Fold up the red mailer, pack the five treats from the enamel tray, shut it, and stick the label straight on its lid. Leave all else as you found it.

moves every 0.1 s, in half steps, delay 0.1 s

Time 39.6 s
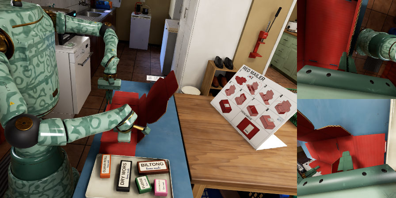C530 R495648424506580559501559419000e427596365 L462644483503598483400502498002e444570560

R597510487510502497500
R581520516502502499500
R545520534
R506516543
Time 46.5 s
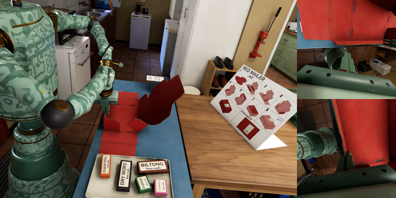C530 R461645460502598517600498502002e438595381 L454643515512588454497454411000e411570598

L510526503498494501500
L503510500
L501502502
hold
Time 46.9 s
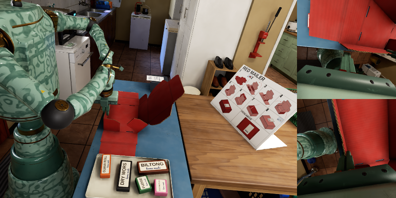C530 R461645460501598517600498502002e438595381 L455647516514587453503453412000e412571597

hold
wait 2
L504502499
hold
L503500500
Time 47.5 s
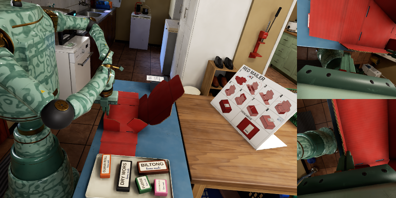C530 R461645460502598517600498502002e438595381 L455647516514587453502453412000e412572597

hold
hold
L512502503500502500500
L525502504
L534500503500502503500
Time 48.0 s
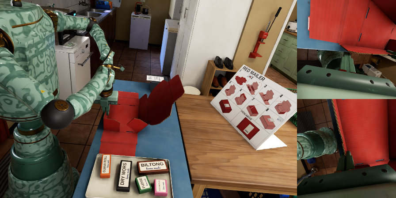C530 R461645460502598517600498502002e438595381 L458647516513587453501453412000e413572597

L542500499501504504500
L556500492500504507500
L568500478501504509500
L562500460504506509500
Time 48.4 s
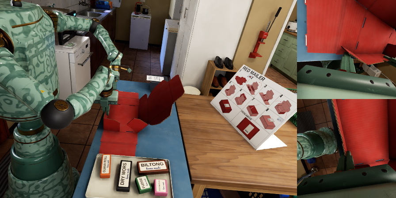C530 R461645460502598517600498502002e438595381 L469647514507588453501453412000e422572590

L548500443507506510500
R500518500 L530500432507502507500
L510500429510500503500e553488437
L485500432513500501500
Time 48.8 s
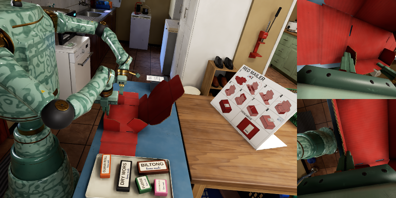C530 R461645460502598517600498502002e438595381 L475647499500591459501459409000e435571576

L465500439512500499500
L461500459509500499500
L466500477506500501500
L480500490
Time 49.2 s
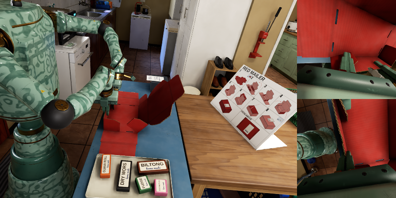C530 R461645460502598517600498502002e438595381 L467647490501594466501466406000e440568569

L499500498500500500500
L521500512496500501500
L539500531493500500500
L544500564487500499500
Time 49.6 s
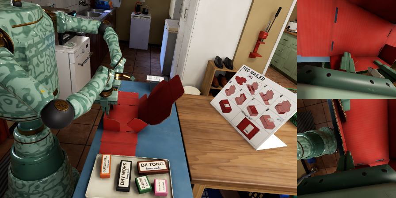C530 R461645460502598517600498502002e438595382 L471647492501593463501463407000e439569571

L541500594484500499500
L553496597495498494500
L571492584509496491500
L592488572519496492500
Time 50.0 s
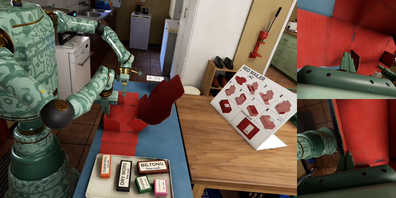C530 R461645460502598517600498502002e438595381 L483646512505592460501460408000e432571581

L607486566523496491500
L613488557521498492500
L612494542517498493500
L599516510501498494500
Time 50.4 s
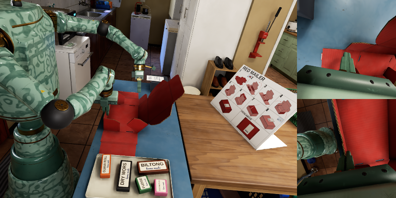C530 R461645460502598517600498502002e438595381 L507643525511596473501473404000e439570570

L576538479486498498500
L536542464479498498500
L500534463477500499500
L481510474484500499500e490506520
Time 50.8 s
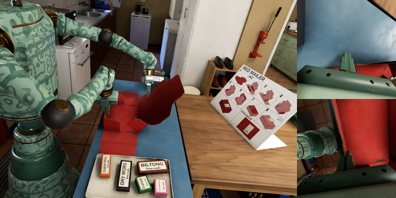C530 R461645460501598517600498502002e438595382 L515651519511591460501460408000e443580559

L475490486
L481490491
hold
hold
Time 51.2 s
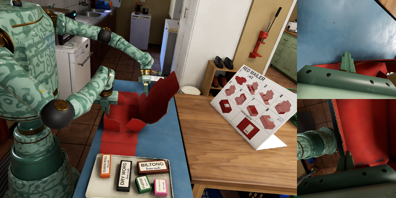C530 R461645460502598517600498502002e438595381 L512649518512590458501457410000e441578564

hold
L471490494493496493500
L440478489488492487500
L426482480489492485500
L431488466493494487500
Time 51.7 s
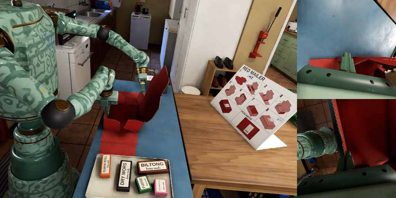C530 R461645460502598518600498502002e438595381 L503645516520586454502453412000e433575578

L445490451505496489500
L461492439513496491500
L486494429517496490500
L510498429522496489500e552480432
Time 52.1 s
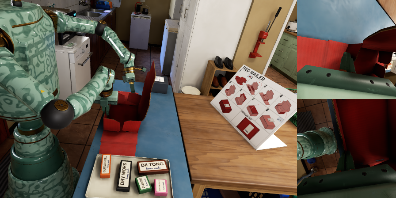C530 R461645460502598518600498502002e438595381 L492643505529586459501457410000e435570577

L534506434523494488500
L548514443523496488500
L547516463520498490500
L540516481514498492500
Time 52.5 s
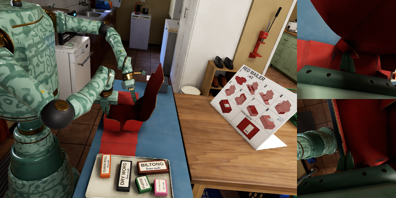C530 R461645460502598517600498502002e438595382 L499645491538589475501473404000e444569560

L524510492
L506502501
L483492510494500505500
L463486524486502508500
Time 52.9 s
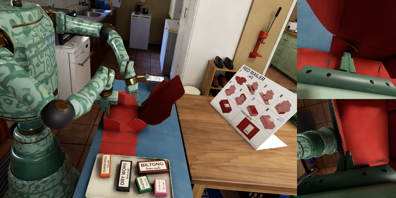C530 R461645460502598517600498502002e438595382 L501646490539589478501475403000e445570559

L453486551477504512500
L451488575470504517500
L467478583473506514500
L485464575483510510513
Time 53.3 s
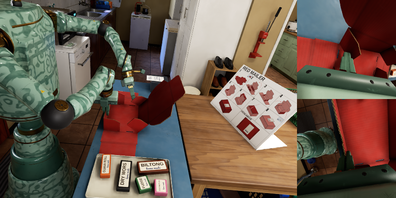C530 R461645460502598518600498502002e438595381 L492642505530587460501458409000e433569579

L495454541504530505500
L497452507522552496522
L502458489531566492500
L505468484534574493515
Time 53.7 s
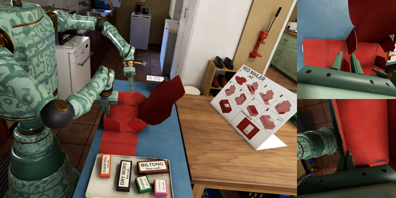C530 R461645460502598518600498502002e438595381 L490633509520590461475466409027e433563580

L507478483535576494500e540472446
L509484481532576497514e538478443
L509494486527578500500e537490439
L511502487525580504514
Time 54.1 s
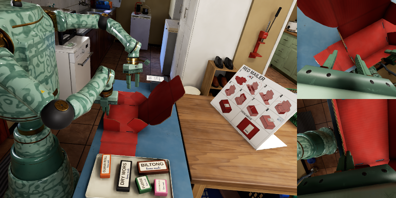C530 R461645460502598518600498502002e438595381 L491628505506597477426489433057e441559568

L512506489524580505500
L510508490522576506507
L510506493516562505500
L509504496512544503500
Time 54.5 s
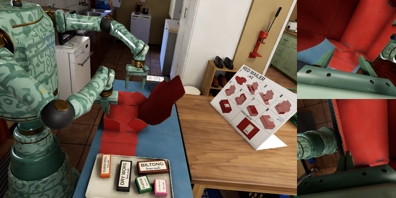C530 R461645460502598517600498502002e438595382 L493629503494600495401493484078e447561554

L506504498508522501500
L502502499503506500500
L501502502
hold
